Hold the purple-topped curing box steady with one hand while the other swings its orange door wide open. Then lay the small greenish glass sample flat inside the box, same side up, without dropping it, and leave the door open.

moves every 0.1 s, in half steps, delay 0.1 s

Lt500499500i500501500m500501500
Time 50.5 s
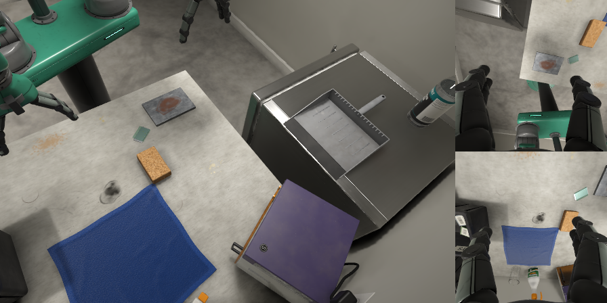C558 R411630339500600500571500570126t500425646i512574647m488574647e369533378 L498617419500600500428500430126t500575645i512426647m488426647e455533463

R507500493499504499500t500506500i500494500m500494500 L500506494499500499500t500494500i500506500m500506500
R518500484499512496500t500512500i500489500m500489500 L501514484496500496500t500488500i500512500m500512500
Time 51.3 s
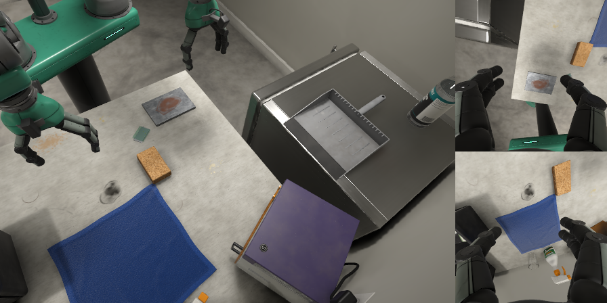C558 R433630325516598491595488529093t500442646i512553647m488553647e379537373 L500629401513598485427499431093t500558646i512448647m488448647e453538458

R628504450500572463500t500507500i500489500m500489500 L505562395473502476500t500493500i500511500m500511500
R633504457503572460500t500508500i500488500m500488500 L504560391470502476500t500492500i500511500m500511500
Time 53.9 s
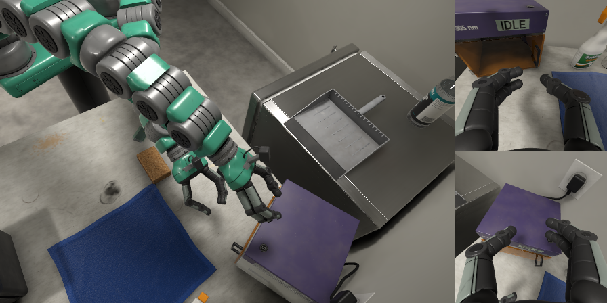C558 R541637304572554456467471410047t500467646i512532647m488532647e437585366 L509670312558543431424500436028t500523646i512479646m488479646e455618420

R554510503510514479500 L514518463493500493500e515560479
R558518507511512480500 L514520460493500493500
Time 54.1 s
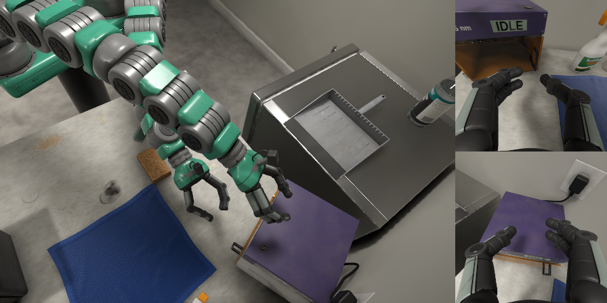C558 R546637303573551455460478411047t500467646i512532647m488532647e441590366 L510671309559540430424499435028t500523646i512479646m488479646e458625418

R548514505508510486500 L510520467494500494500
R530510504 L507512479
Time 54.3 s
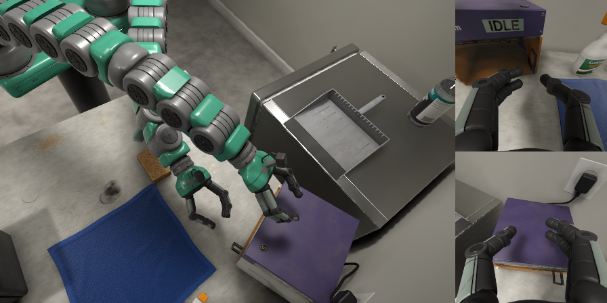C558 R553639304575548454456485412047t500467646i512532647m488532647e445596367 L512674305560537429424500435028t500523646i512479646m488479646e459631415

R513506504500502497500 L506504491e504524496
hold
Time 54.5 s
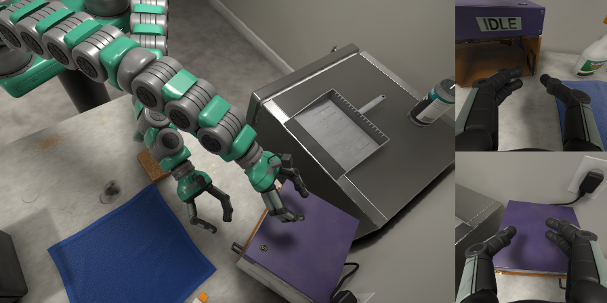C558 R555640305575548453454486412047t500467646i512532647m488532647e448601368 L513675303560536429424500435028t500523646i512479646m488479646e460635413

R500500500 L500504500
L499502499
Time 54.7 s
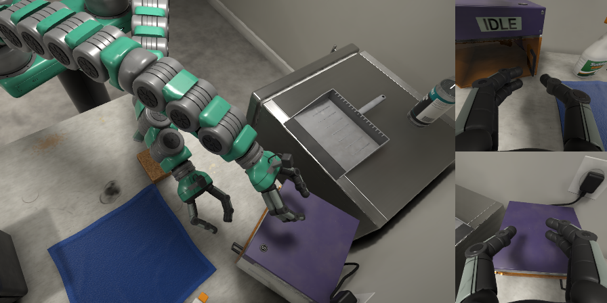C558 R555640305575547453454486412047t500467646i512532647m488532647e448601369 L513675303560536429424500435028t500523646i512479646m488479646e460636414

hold
hold
R497510500 L503504494
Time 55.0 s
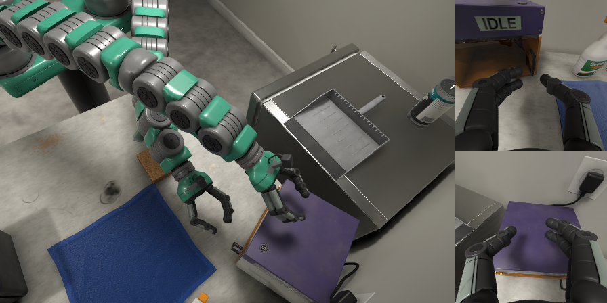C558 R555640305575547453454486412047t500467646i512532647m488532647e448601369 L513675303560536429424500435028t500523646i512479646m488479646e460637413

R496522501 L508508486e503520489
R493536501 L515514473500502500500e506536477
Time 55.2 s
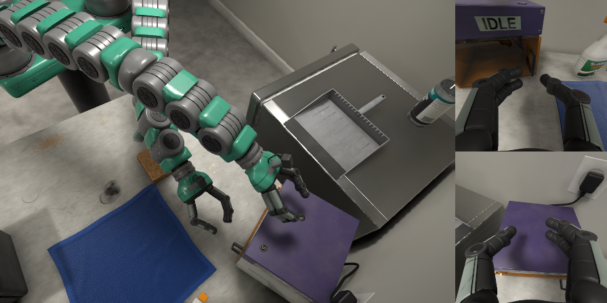C558 R555641305575547453454486412047t500467646i512532647m488532647e448601369 L513675302560536429424500435028t500523646i512479646m488479646e460637413

R493542501 L524518465e505536466
R493542501 L528522460e504526456
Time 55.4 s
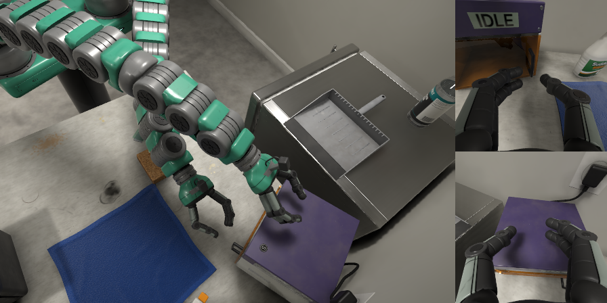C558 R554645305575547453454486412047t500467646i512532647m488532647e448602369 L515677300560536429423500436028t500523646i512479646m488479646e461640411

R496538501 L528526460
R500524500 L525520469
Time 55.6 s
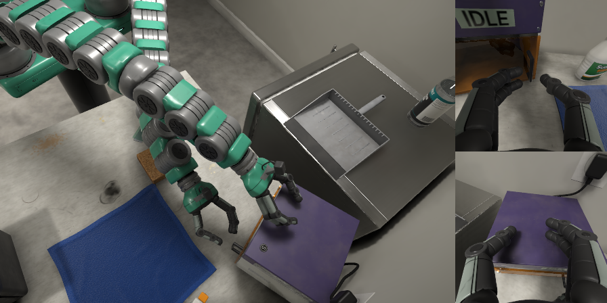C558 R553649305575547453454486412047t500467646i512532647m488532647e448603369 L517679296559536428423500436028t500523646i512479646m488479646e461643406

R500516500 L518514476
R501518501 L511508486
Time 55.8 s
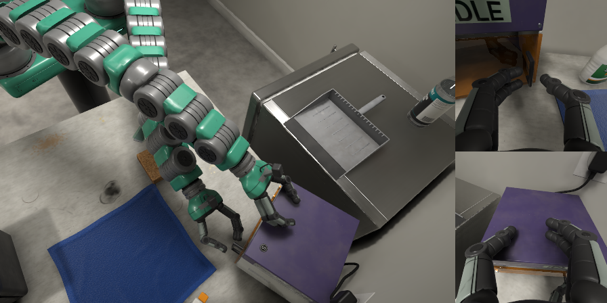C558 R553651305575547453454486412047t500467646i512532647m488532647e448604369 L520681292560536428423500436028t500523646i512479646m488479646e461644402

L506504491
hold
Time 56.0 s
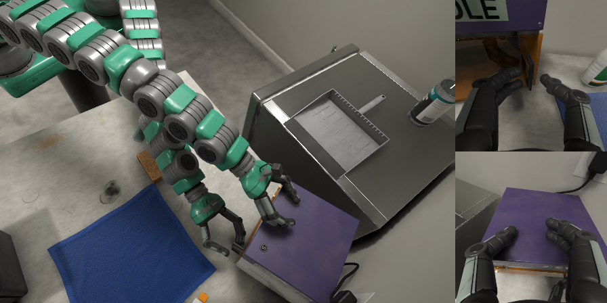C558 R553651305575546453454486412047t500467645i512532647m488532646e448604369 L522682290559536428423500436028t500523646i512479646m488479646e460645399

L501502499
Rt500498500
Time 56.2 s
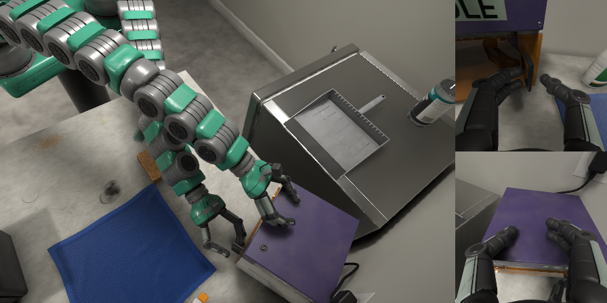C558 R553651305575546453454486413047t500468645i512532647m488533646e448604369 L522682290560536428423500436028t500523646i512479646m488479646e460645399

hold
R499518499
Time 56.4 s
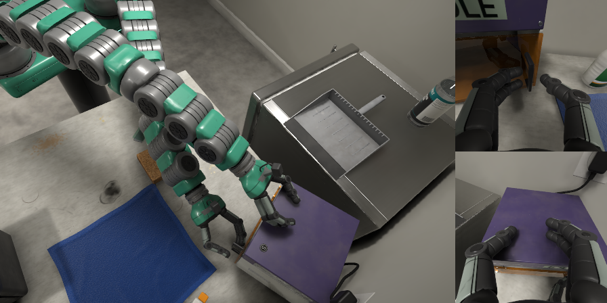C558 R553651305575546453454486413047t500468645i512532647m488532646e448604369 L522682290560536428423500436028t500523646i512479646m488479646e460645399

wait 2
R500518500
L503502500
Rt500498501
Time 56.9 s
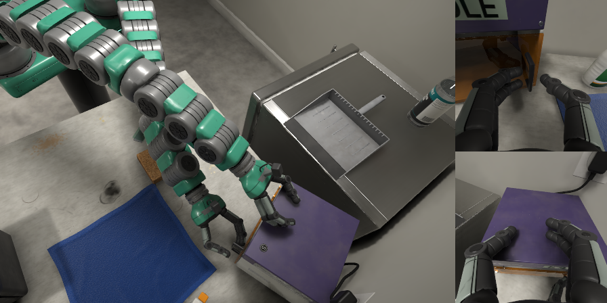C558 R553651305575546453454486413047t500467645i512532647m488532646e448604369 L522682290560536428423500436028t500523646i512479646m488479646e460645399

L500500500
hold
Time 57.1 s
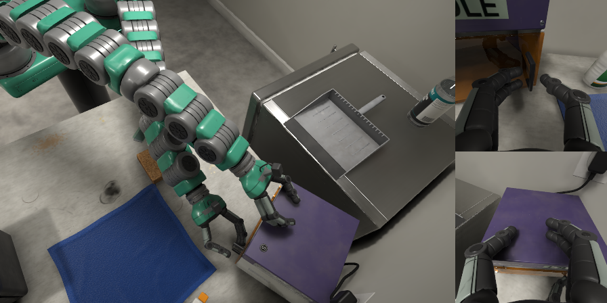C558 R553651305575546453454486413047t500468645i512532647m488532646e448604369 L522682290560536428423500436028t500523646i512479646m488479646e460646399

Rt500497501 L500500500t500495500i500504501m500504501
hold
